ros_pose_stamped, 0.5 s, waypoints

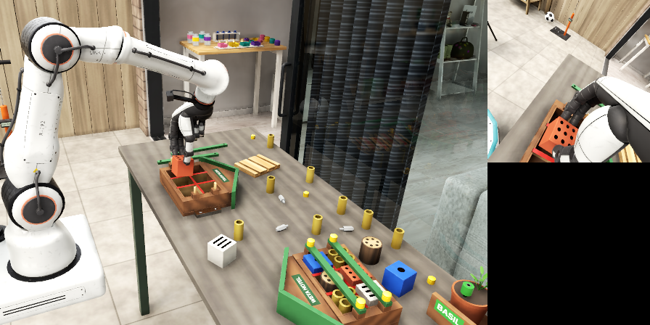R 488 174 140, -12 -12 -99, -1 99 -12, 48, tips 22 30 177, 34 99 178, 9 98 178, -14 61 79, -31 59 72. Base. Camera 86 -987 720, 42 79 -44, 89 -45 4
pose: {position: {x: 0.4881, y: 0.1737, z: 0.1403}, orientation: {x: 0.003, y: -0.997, z: 0.059, w: 0.058}}
gripper: {position: 0.0475}
thumb: {thumb_x: 0.0221, thumb_y: 0.0296, thumb_z: 0.1769}
index: {index_x: 0.0335, index_y: 0.0986, index_z: 0.1779}
middle: {middle_x: 0.0091, middle_y: 0.0982, middle_z: 0.1780}
ring: {ring_x: -0.0142, ring_y: 0.0611, ring_z: 0.0792}
little: {little_x: -0.0311, little_y: 0.0594, little_z: 0.0722}
base: {forward: 0.0000, left: 0.0000, turn_left: 0.000}

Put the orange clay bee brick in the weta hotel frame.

pose: {position: {x: 0.4882, y: 0.1730, z: 0.1248}, orientation: {x: 0.002, y: -0.997, z: 0.056, w: 0.058}}
gripper: {position: 0.0335}
thumb: {thumb_x: 0.0233, thumb_y: 0.0503, thumb_z: 0.1729}
index: {index_x: 0.0330, index_y: 0.0905, index_z: 0.1760}
middle: {middle_x: 0.0082, middle_y: 0.0872, middle_z: 0.1748}
ring: {ring_x: -0.0144, ring_y: 0.0615, ring_z: 0.0786}
little: {little_x: -0.0303, little_y: 0.0589, little_z: 0.0728}
base: {forward: 0.0002, left: -0.0006, turn_left: 0.000}
